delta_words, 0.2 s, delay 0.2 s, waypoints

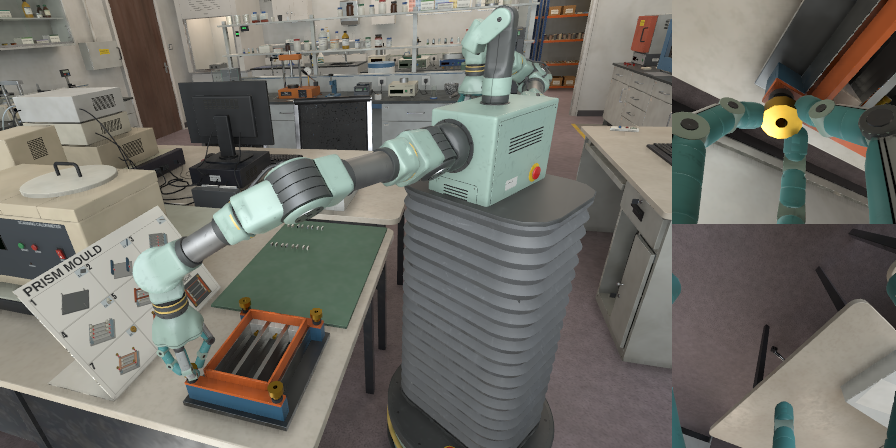R 442 319 1380, 0 100 0, -99 0 12, 142, tips 0 -82 147, 71 41 147, -71 41 147. L -330 600 592, 0 100 1, 70 0 71, 20, tips 0 17 145, 12 -15 144, -18 1 144. Base. Camera 692, -3 44 90, 100 6 0

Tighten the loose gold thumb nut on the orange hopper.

R right 0 tipaway 0 L left 2 near 2 cw 4 close 12t498486493i483521485m525501486 B500500500
